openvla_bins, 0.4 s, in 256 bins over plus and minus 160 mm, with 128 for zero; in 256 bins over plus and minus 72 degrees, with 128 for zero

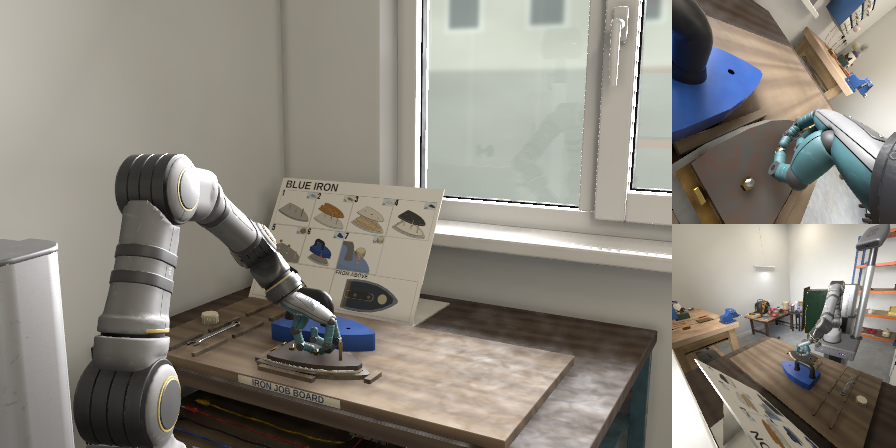R -32 223 1246, 1 98 19, 97 4 -25, 1, tips 14 28 90, 17 47 92, 6 38 53. Base. Camera 498, -1 -98 -19

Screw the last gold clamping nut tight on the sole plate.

128 128 128 128 128 128 22 127 123 129 128 133 130 128 128 128 128 128 128
